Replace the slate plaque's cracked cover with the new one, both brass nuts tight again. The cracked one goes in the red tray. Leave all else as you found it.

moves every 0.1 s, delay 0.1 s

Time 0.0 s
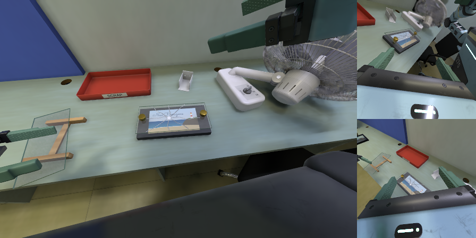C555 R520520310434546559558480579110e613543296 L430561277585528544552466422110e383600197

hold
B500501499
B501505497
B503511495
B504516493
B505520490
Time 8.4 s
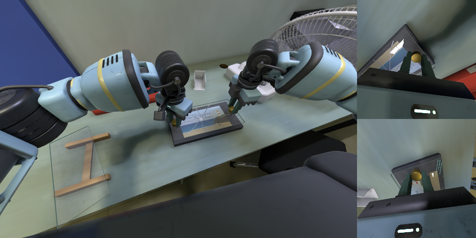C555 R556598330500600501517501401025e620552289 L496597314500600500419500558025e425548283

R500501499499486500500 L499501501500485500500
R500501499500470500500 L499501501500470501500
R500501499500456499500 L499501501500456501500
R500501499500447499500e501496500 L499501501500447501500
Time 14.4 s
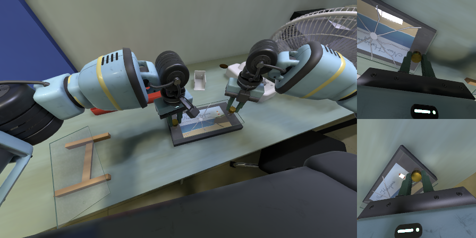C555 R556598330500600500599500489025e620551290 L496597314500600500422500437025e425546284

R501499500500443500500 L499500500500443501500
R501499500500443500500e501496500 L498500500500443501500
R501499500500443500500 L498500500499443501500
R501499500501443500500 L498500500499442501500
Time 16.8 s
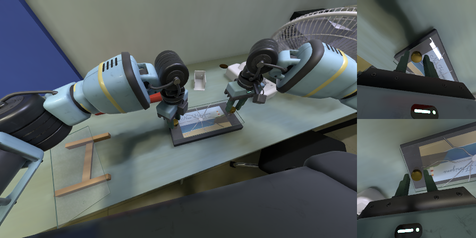C555 R556597330500600500401500484036e621549290 L496597314500600500559500581036e425551283

R500500500500556500500 L500500500500556500500
R500500500500557500500 L500500500501557499500
R500500500500557500500 L500500500501557499500
R500500500500557500500e502499499 L500500500501557500500
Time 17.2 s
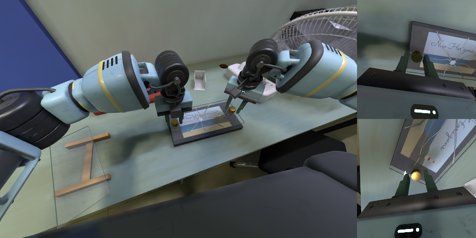C555 R556597330500600500429500570036e620549290 L496597314500600500600500501036e425549283

R500500500500557500500 L500500500500557500500
R500500500500558500500 L500499500500558499500
R500500500500558500500 L500499500500558499500
R500500500500557500500 L500500500501557499500
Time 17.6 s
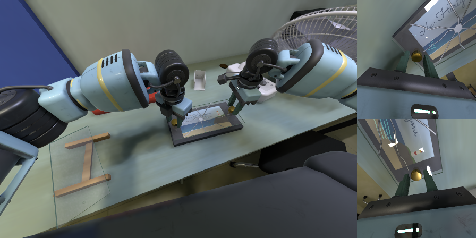C555 R556597330501600500506500600036e620549290 L496597314500600500566500425036e425548283

R500500500500557501500e501499499 L500500500501557499500
R500500500500557500500 L500500500501557500500
R500500500500558500500 L500500500500558500500
R500500500500557500500 L500500500500558500500
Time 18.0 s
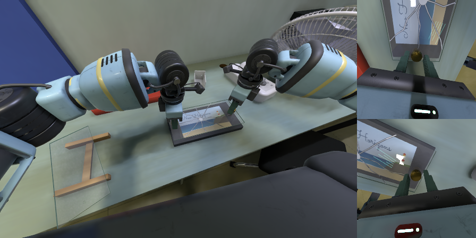C555 R556597330500600500572500570036e620550290 L496597314500600500498500400036e425547284

R501500500500557500500 L500500500500557499500
R500500500500557500500e500500500 L500500500500557499500
R500500499500558500500 L500500500501558499500
R500500500500557500500 L500500500501557499500
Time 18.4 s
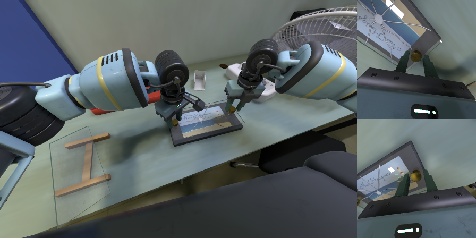C555 R556597330500600500598500481036e620551290 L496597314500600500417500444036e425546284

R500501500500557500500e500500500 L500500500501557500500
R500500500500557500500 L500500500500557500500
R500499500500556500500 L500500500500556500500
R500500500500548501500 L500500500500548500500
